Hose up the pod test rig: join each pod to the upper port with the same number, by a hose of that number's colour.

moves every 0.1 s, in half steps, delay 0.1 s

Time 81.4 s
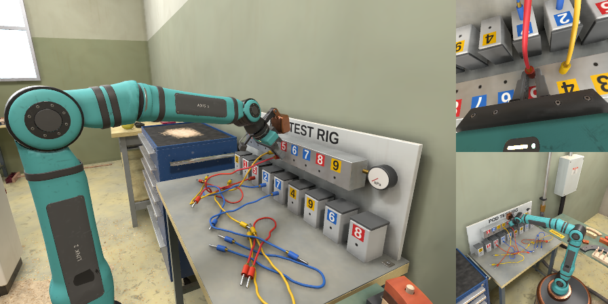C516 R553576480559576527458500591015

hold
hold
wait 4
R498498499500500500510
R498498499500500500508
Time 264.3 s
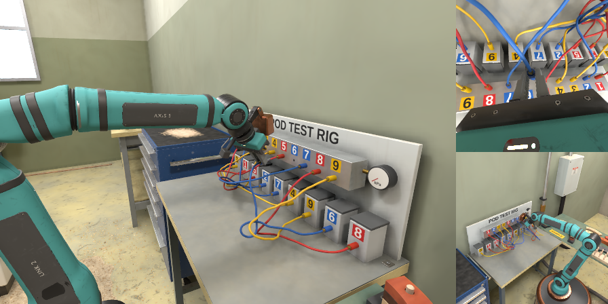C516 R533571453547578541434500575014

R573516537500548497500
R570518532500536497500
R560514529501524498500
R539510516501512498500
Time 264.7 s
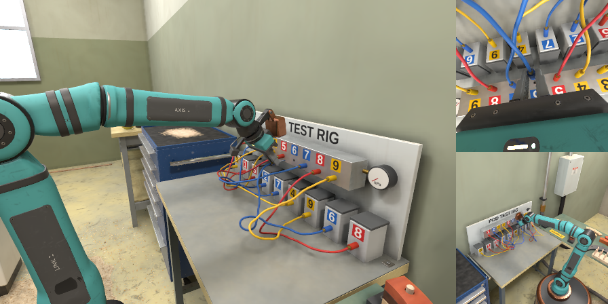C516 R545575459556578528455500589014

hold
hold
hold
hold
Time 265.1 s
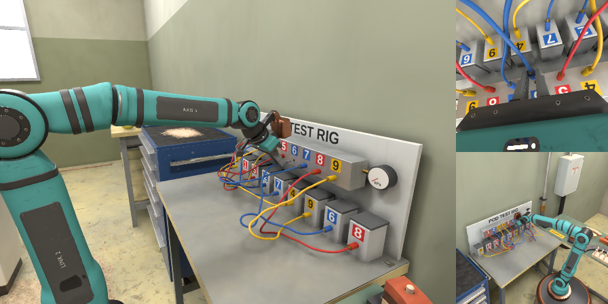C516 R549576461558577527458500591014

R506498505499502502500
R514496509499504502500
R519496511
R518498508
R520498509
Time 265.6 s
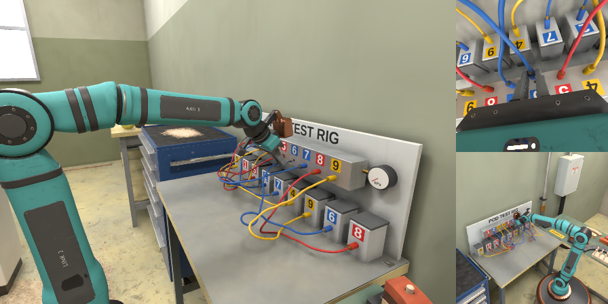C516 R551576462557578526459500591014

R524498511
R527498512501500498500
R528500515502500496500
R528498515
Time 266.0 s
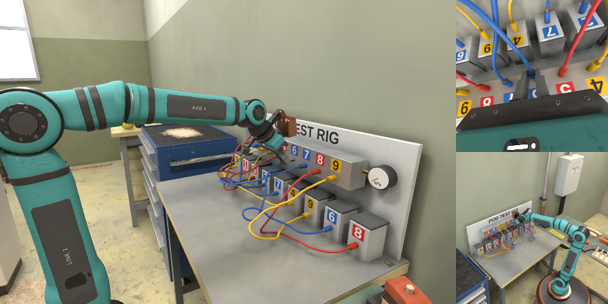C516 R555576464558578525460500591015

R534498517502500495500
R534500517
R536500518505500493500
R534500517506500492500
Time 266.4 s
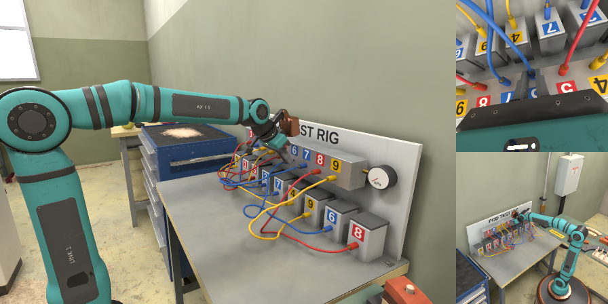C516 R557575465557578524460501592015

R527500514
hold
R519500511
R510500507502500495500
R504498502501500498500
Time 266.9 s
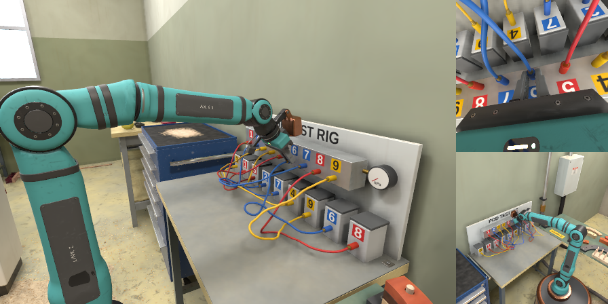C516 R559575466557578525460500592014

R498498499502500501500
R495496498
R495496498502500501500
hold
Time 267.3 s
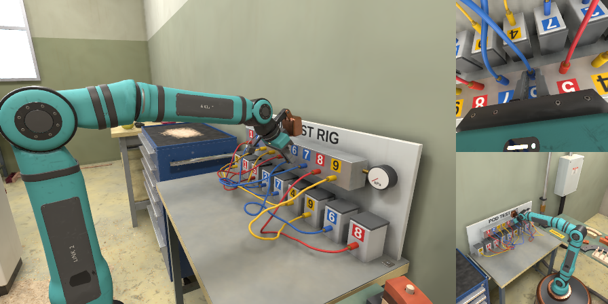C516 R559575466557578525460500592014

hold
hold
R495496498500500500513
hold
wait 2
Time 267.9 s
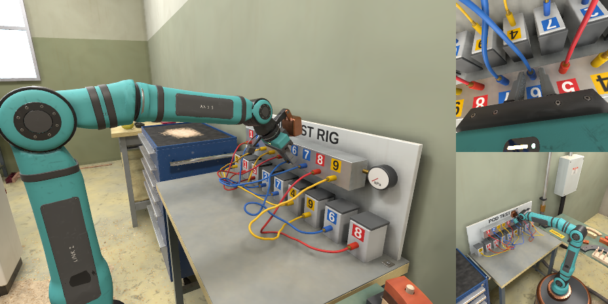C516 R558575465557578525460500592027

R489486495
R473464488
R446438479501498498500
R421422470502498495500
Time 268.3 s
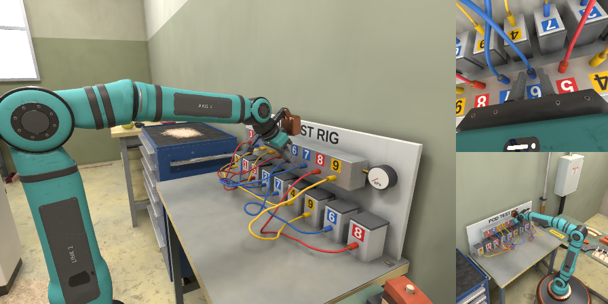C516 R557574465557578525460500592027

R399418467504498491500
R385426464506498487500
R377438462507498485500
R373450460507498484500
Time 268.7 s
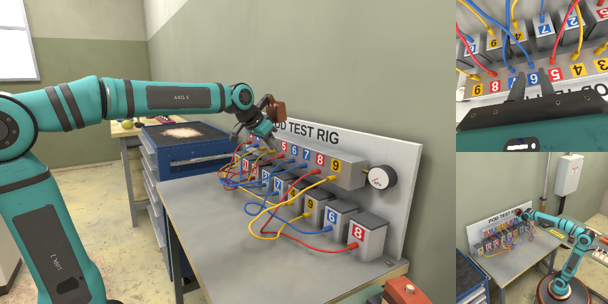C516 R542561460560575527459500591027

R369464460508496482500
R366474461508496482500
R366486460508496484500
R368496462509496485500
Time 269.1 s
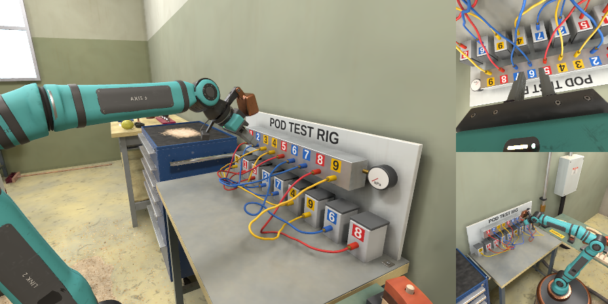C516 R524555454566568531458500591027

R381508466508498488500
R399516469507498490500
R430518479503498493500
R461512488
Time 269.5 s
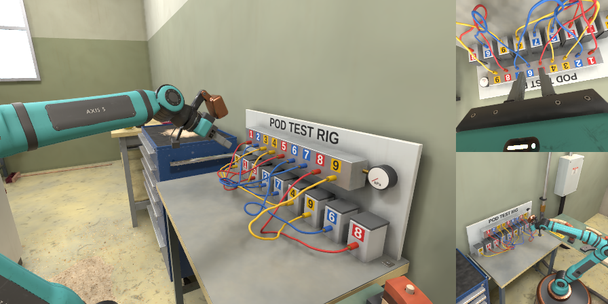C516 R500555447572560535456500590027

hold
hold
hold
hold
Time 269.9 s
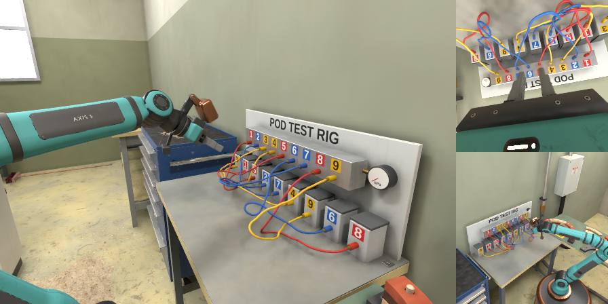C516 R496556446573558536456500590027

hold
hold
hold
hold
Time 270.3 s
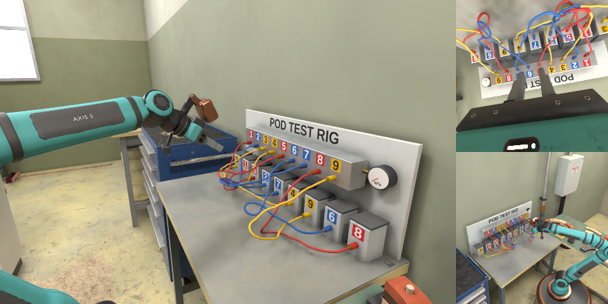C516 R496556446573558536456500590027

hold
hold
hold
hold
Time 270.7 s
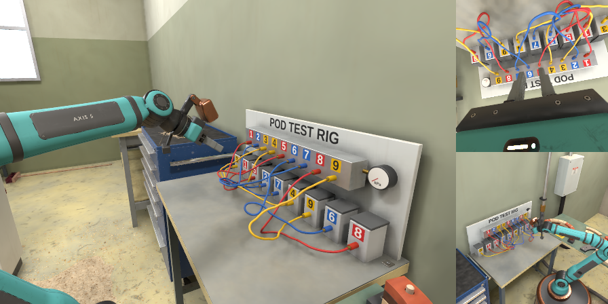C516 R496556446573558536456500590027

done
